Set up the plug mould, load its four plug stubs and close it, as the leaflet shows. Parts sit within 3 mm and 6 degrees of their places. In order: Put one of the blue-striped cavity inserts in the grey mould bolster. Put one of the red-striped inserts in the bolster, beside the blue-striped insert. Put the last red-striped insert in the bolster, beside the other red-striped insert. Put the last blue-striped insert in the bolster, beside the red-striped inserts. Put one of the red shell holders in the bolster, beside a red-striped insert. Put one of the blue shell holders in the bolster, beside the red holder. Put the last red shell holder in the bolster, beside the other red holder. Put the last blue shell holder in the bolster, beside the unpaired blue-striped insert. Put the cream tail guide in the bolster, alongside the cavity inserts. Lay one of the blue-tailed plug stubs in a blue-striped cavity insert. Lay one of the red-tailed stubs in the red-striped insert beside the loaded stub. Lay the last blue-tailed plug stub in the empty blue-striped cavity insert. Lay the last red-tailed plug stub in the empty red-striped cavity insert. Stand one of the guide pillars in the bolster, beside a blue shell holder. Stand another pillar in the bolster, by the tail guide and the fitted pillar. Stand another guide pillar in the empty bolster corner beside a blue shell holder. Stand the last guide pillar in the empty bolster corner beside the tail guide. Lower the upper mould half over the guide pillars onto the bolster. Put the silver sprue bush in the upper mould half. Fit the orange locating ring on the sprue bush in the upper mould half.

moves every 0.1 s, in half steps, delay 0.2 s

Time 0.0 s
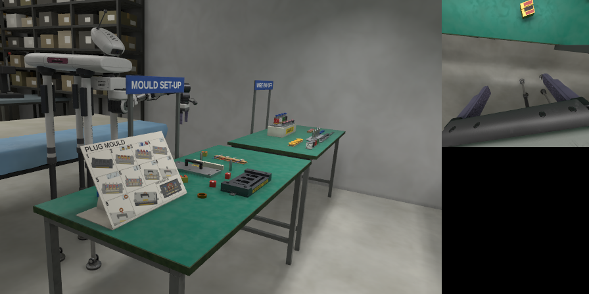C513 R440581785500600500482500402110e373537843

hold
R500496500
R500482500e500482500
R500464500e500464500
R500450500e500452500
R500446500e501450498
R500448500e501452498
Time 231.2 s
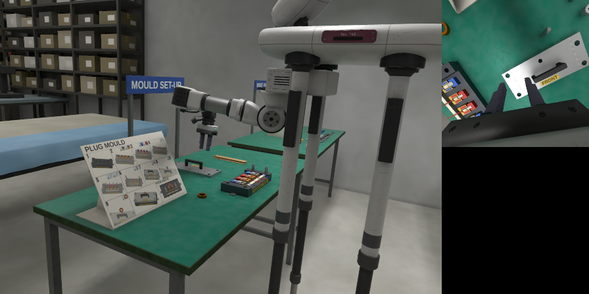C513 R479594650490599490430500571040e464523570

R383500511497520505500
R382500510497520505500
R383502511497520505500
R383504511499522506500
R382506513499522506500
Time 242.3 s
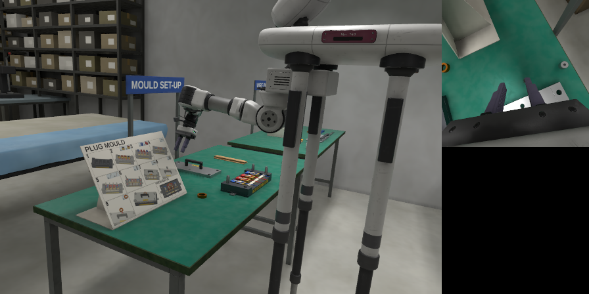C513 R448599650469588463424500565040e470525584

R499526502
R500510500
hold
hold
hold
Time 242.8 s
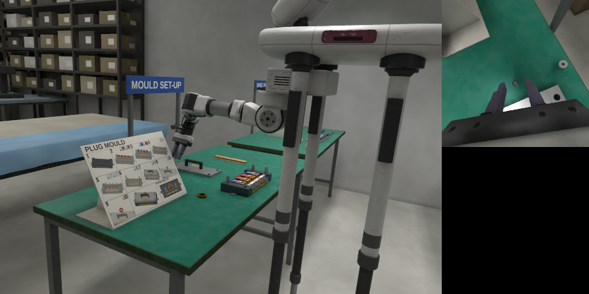C513 R444608653468587462424500565040e472531589

R500516496499500502500
R500534493
R500546493
R499548497
R501540498
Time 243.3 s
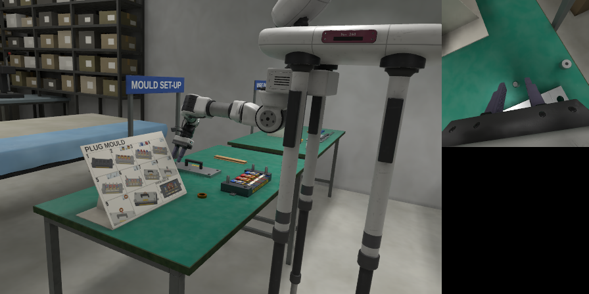C513 R444613652467586462424499565040e472533589

R500530500
R500514500
hold
hold
R500500500500500500460
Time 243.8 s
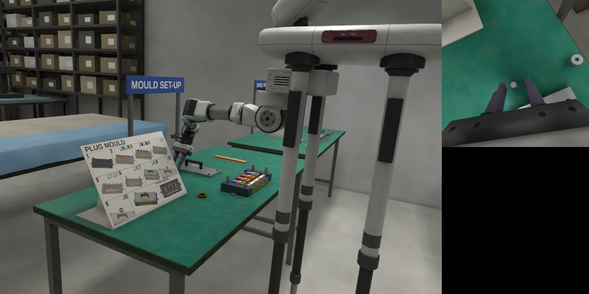C513 R444621651467586462424499565040e473538590

hold
hold
hold
hold
hold
hold
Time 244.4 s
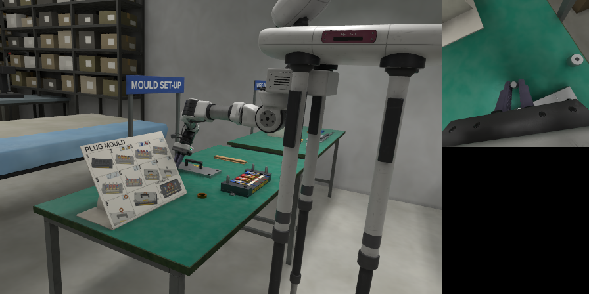C513 R444621651467586462424499565015e473538590

hold
R500482500
R500460500
R508434495
R517420487498498499500
R539420470498494499500e482452461
R559430456
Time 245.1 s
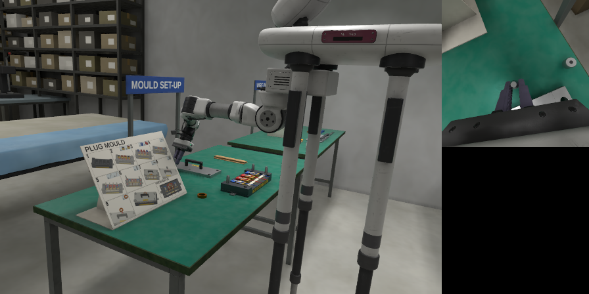C513 R444613651467586462424499565015e472534589

R575452442500494500500
R584470439500494500500
R588486436498494499500e493452465
R589494435498494499500e498452473
R590498433498492499500e495472474
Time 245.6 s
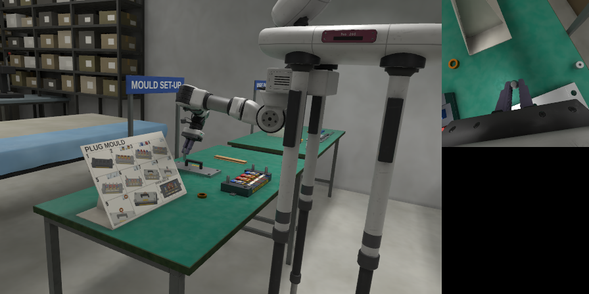C513 R460598640468586461421499562015e467522577

R590500433e494486475
R590500433498494499500e495488478
R590500433498494499500e496494484
R592500434498492499500
R591500436
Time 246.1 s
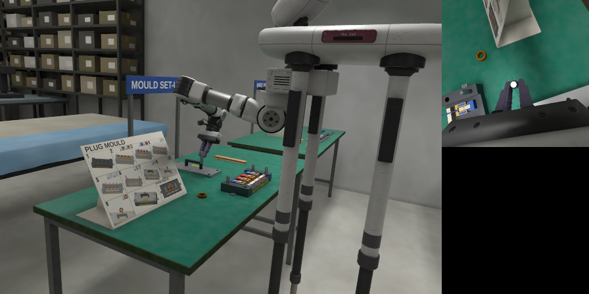C513 R483597623470586459419499558015e466514571

R591500436501494498500
R592502434501494498500
R590502433498494499500
R592504434498494499500
R591508436498494499500
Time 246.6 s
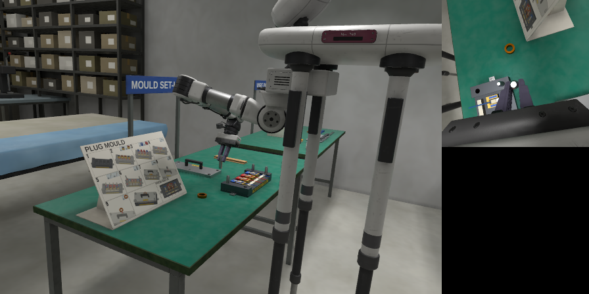C513 R506597606472586458416499554015e466514569

R587514438498494499500
R575526445500494500500
R559536456501494498500
R533538476
R514534492
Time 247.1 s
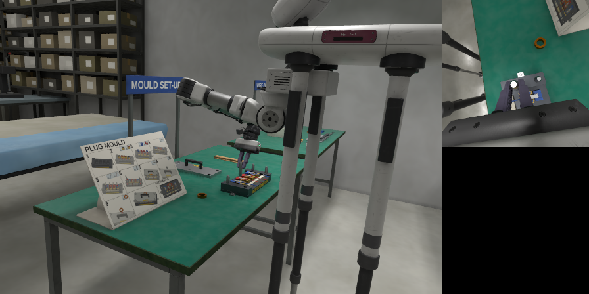C513 R528600590474586456413499550015e468517579

R503522499
hold
R500500500
hold
R500500500
